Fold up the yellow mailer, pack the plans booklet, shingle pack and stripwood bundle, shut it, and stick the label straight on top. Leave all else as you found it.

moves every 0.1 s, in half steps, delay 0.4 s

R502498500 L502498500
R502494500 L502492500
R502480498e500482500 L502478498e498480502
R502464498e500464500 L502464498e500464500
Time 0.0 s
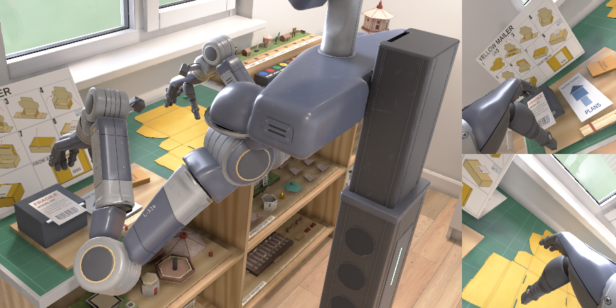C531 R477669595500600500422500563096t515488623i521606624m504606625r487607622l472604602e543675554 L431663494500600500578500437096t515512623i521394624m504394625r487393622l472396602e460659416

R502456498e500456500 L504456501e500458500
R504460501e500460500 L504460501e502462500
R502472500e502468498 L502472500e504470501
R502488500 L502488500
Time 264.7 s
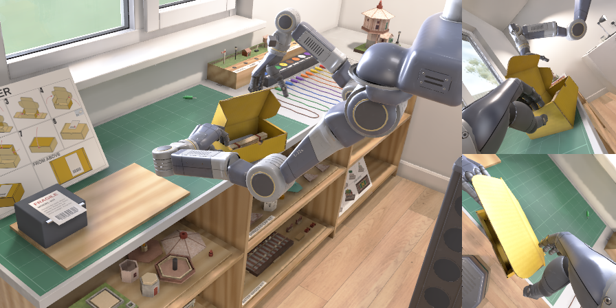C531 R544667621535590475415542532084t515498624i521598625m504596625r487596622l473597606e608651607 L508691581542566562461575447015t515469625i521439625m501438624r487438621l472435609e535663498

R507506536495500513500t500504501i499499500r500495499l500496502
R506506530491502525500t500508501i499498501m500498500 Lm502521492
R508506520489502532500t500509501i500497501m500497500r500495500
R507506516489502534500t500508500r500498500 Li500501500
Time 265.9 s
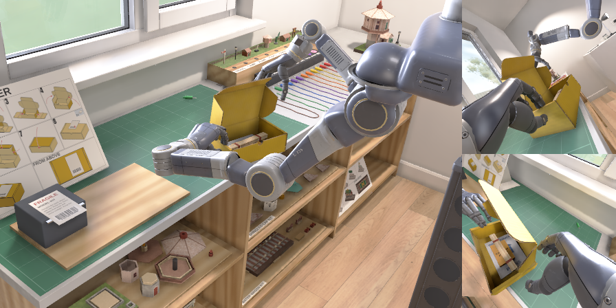C531 R545670632491591459405505531065t515508624i521588626m504588625r487587621l473587610e623664601 L506691582541566563462575446015t515469625i522439625m510438625r487438621l472435609e535663498

R504508509490502527500i500498500m500499500l499500498
R504504503t501514498i500492499m500496499
Rt500503500i500498500m500499500l499500498
Rt500498500l499501499
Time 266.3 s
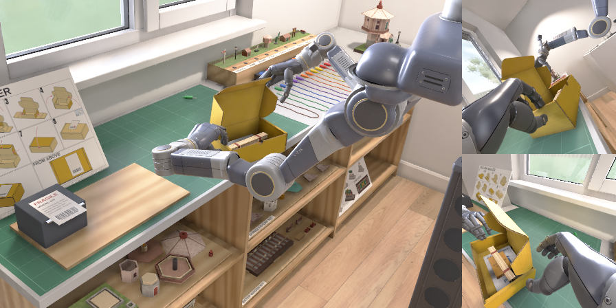C531 R546672635468581451407483533056t515512624i521583625m504582625r487582621l474582611e627669596 L507691582541566563462575446015t515469625i521439626m510438625r487438621l472435609e535663498

Li499498500m495522490
hold
Li499498500
R496502499
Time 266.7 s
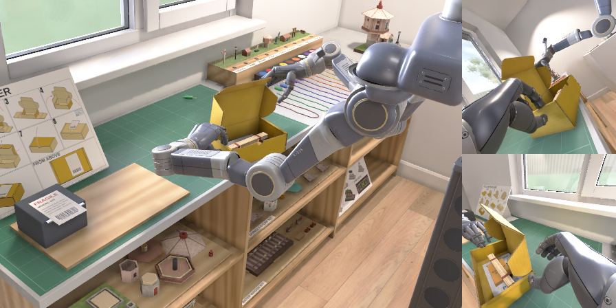C531 R546673636461576449409476534044t516520624i521578625m504579625r488580621l473582609e627670594 L507691582541566563462575446015t515469625i521439626m510438625r487438621l472435609e535663498

R494504501500500500500 Li501501500
hold
R498500500
hold
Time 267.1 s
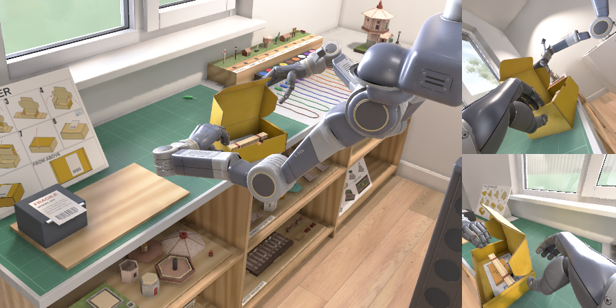C531 R546672635461577449409476534050t515514624i521580625m504580625r488580621l472583609e627670594 L508691581542566562461575447016t515469625i520437626m503438625r487438621l472435609e535663498

R496500497r500498500l500498500
R485502485t500506500i500497500m500498500
R474504470500502500500t500503500m500497500r500497500l500496500
R472502468498508502500t500504500m500499500r500497500
R476502470495516503500t500509499i500495499m500497499r500496500l500496500
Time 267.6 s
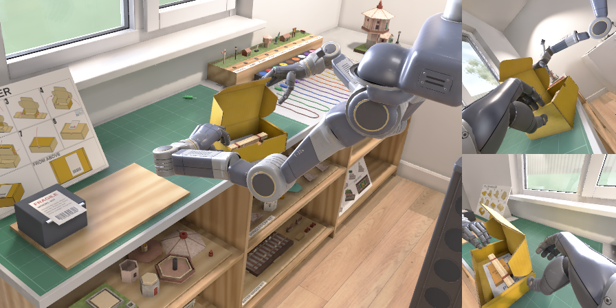C531 R546672635461576449409476534050t515514624i521580625m504580625r488580621l472582609e627670594 L508691581542566562460575447016t515469625i521438626m503438625r487438621l472435609e535663498

R484504478495526503500t500501500i500499500m500499500
R489504483493532505500t500506500i500496500m500497500r500496500l500496500
R488504487491534506500t501511498i500493499m500496499
R488504487491532506500t502518496i500489498m500493499r500495500l500495500
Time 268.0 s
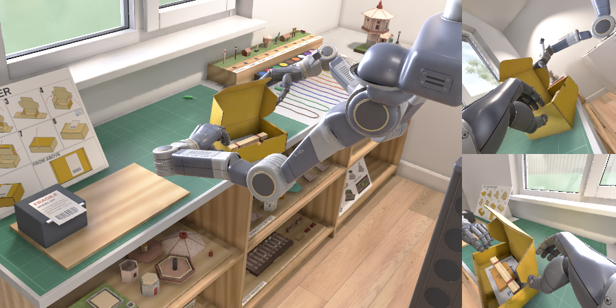C531 R541673629458575450411476538044t515518624i521577625m504578625r488577622l472579609e628672589 L508691581542566562460575447016t515469625i521438626m503438625r487438621l472435609e535663498

R486502489492530507500t501512497i500493499m500496499
R484502490493528505500t501510498i500492499m500495500r500495500l500495500
R481502492495520503500t501507499i500492499m500496500r500496500l500496500
R479502494500510502500t501508498i500492498m500495499r500496500l500496500
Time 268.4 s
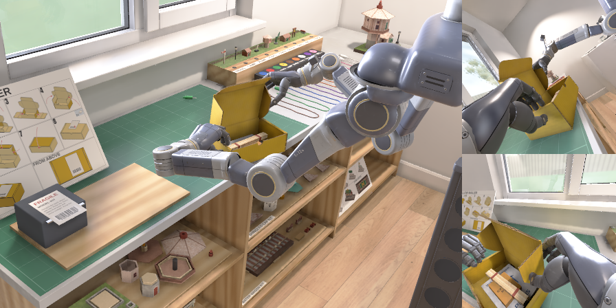C531 R538673626444571458424475560032t515526623i521572625m504574624r488573622l472575609e632677578 L508691581542566562460575447016t515469625i521438626m503438625r487438621l472435609e535663498

R478504497500504500500t501508498i500492498m500496499r500496500l500496500 Lm502521491
R480504500500504498500t500508498i500493499m500496500r500496500l500496500
R481502502500504498500i500494499m500497500 Lm502521492
R483502503500504500500i500495499m500497500r500497500l500497500
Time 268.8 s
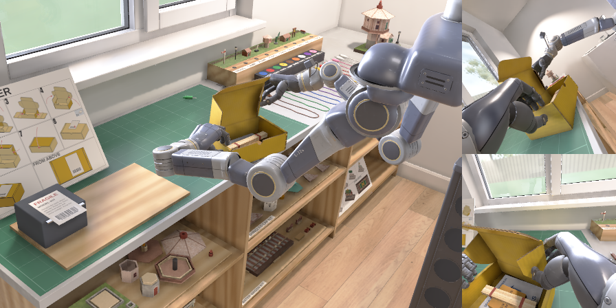C531 R535673625434567466437476574015t516536622i521565624m504567624r488567622l472569609e634678573 L508691581542566563460575447015t515469625i521438626m503438625r487438621l472435609e535663498

R488504499t501504499i500494499m500497500r500497500l500497500
Rt501505499 Lm498520492
Rm500498500r500498500l500498500
Rt501506499i499493498m500498500r500498500l500498500
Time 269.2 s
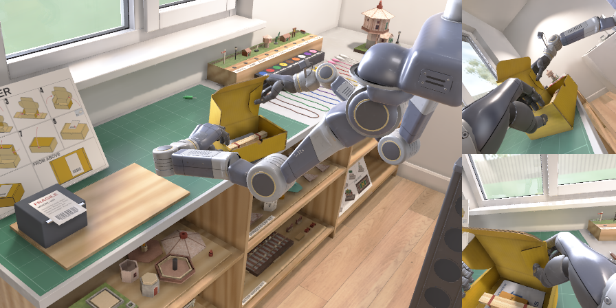C531 R531673626433567469440475576005t515541620i521560623m504563624r488563622l472565609e633678574 L507690581541566563461575447015t515469625i521438626m506439625r487438621l472435609e535663498

Ri499492498m500497500r500497500l500498500 Lm499519492
Rt501507498l500498500
Rt501508497i500490497m500497499r500498500l500498500
Rr500498500l500498500
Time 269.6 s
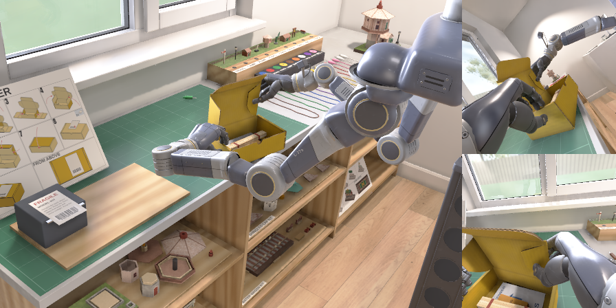C531 R531673626432567469441475577003t515541621i521559624m504560624r488560622l472561609e633678574 L507690581541566563461575447015t515469625i521438626m505439625r487438621l472435609e535663498

Rt502509497m500497499l500498500
Lm501518493
Rr500497499 L506526501
Ri499490497m500497499 L504520501
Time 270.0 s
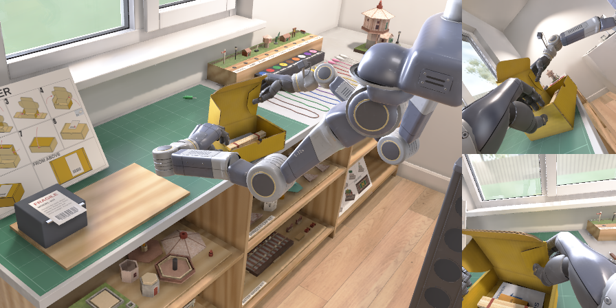C531 R531673626432567469441475577002t515541621i521558624m504558624r488557622l472558609e633678574 L507690581541566563461575447015t515469625i521438626m503439625r487438621l472435609e535663498

L504514501m502517493
L502508500
R487504501500494498500 L502508500m502515493
R474504507500484498500 Lm502513494
R467502513500478498500 Lm502511495
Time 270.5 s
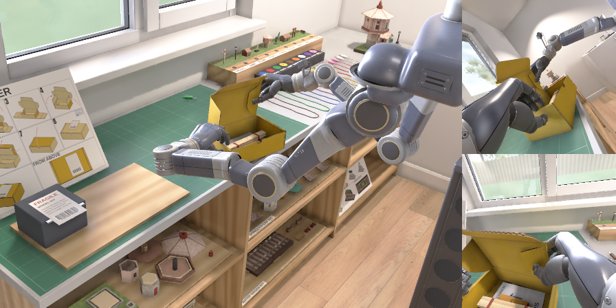C531 R531673626432567469441475577002t515541622i520558625m504558624r487556622l472558609e633678574 L508690581542567562460575446014t515469625i521438626m502441625r487438621l472435609e536663498

R466502515500476500500t501509498i500491497m500497499l500499500e473478552 Lm502509496
R467500513500478500500t501511497r501497499 L505512497t500498499m502507496
R467498511500480500500t501505499i500494498m500498499r500498499 Lm502506497
R476498507500486500500 Lm501504498
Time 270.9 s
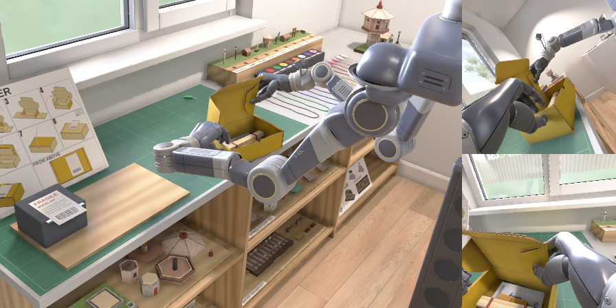C531 R526673628436567462433476570002t515540622i520558625m504557624r487556622l472558609e628676580 L508689581541567561461574445013t515470625i521438626m502445623r487438621l472435609e536664498

R491498504502494500500t501506498 Lt500498500m501503500
Rt501508498i500492498r500499500l500498500 Lm501501501
Lm501500501
Lm500499501
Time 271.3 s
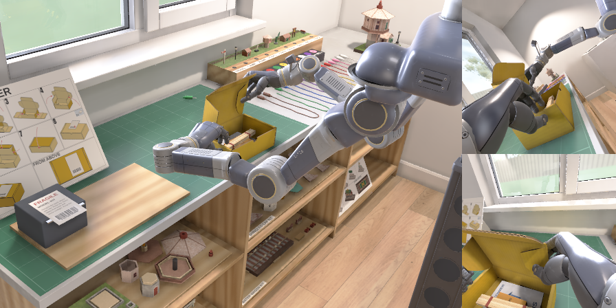C531 R520673630442567453424476560002t515540623i520558625m504557624r487555621l472557609e623671589 L507690581541567561461574445012t515469624i521438626m503445622r487437621l472435609e536664498

Rt500508497i500491497m500497499 Lm500499501
Lt500501500m500498502
R502500498 Lm500497502
R504500499 Lt500502500m501497502
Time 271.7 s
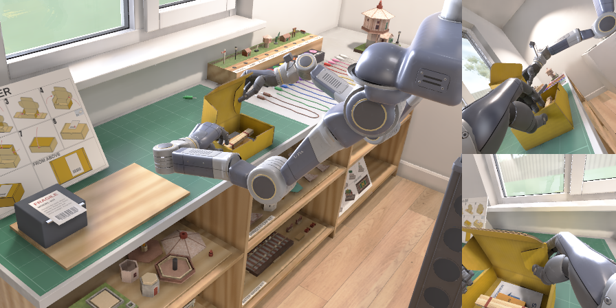C531 R519673630443567453423476559002t515540623i521558625m504557624r487555622l473555609e622671589 L507690581541568561461574444011t515467624i521438626m503443623r487437621l472435609e536664497

Lt500501500m501496502
L506504501m501496502
hold
Rt500512496i499490496m501496499r501498499l500499500 L502498498m500499500
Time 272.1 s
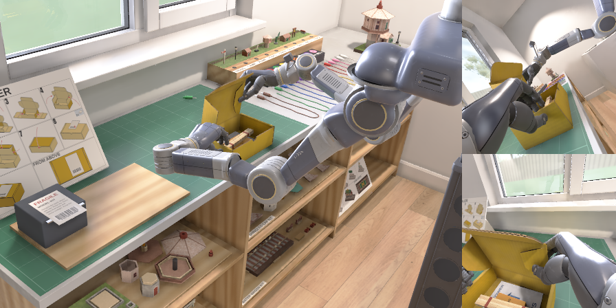C531 R519673630443568453423476559002t515539623i521557625m504556624r487555622l473555609e623671589 L507690580541568561461573444013t515468624i521438626m504441624r487437621l472435609e536664497

Rt502521492i499486494m501494498r501497499 L499486496
Rt502524490i499484493m501493497 L496478491m499500499
Ri499484493m500493497 L492490490
Ri499483493 L492506490
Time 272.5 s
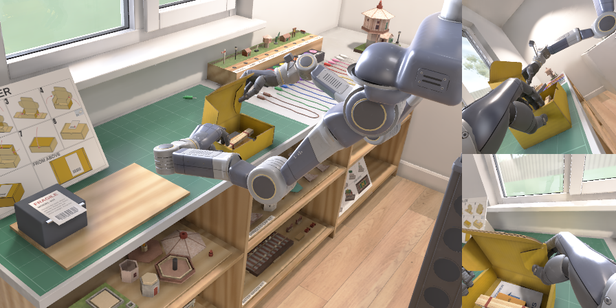C531 R520673630443567453423476559002t515539623i521557625m504556624r487555622l473555609e623671589 L508691581542568560461573444015t515468624i521438626m505438626r487437621l472435609e537664498

L495514493
L499518496
R500498498 L501518496
Rt501518492i497488495m500495497 L501520496m500502500
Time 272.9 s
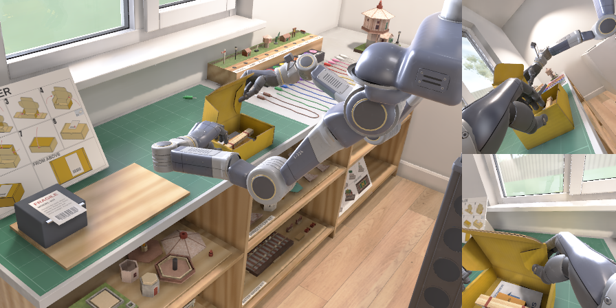C531 R520673630443568453423476559001t515540623i522557625m504556624r488555622l473554609e623671589 L506690579542568560461573444015t515468624i521438626m504438625r487437621l472435609e536663497

R500498498498498500500t500506498i499496499m500498499r500499500 L502520498i500503499m501504500
R501500496498494498500t500499500i500501500m500501500r500501500l500501500 Li500505498m501507499
R503500496498494498500t500498500i501502500m500502500r500502500l500502500 Li500507498m500508499
R501500494498494498500t501500500i501500500m501500500r500501500l500501500 Lm500510498
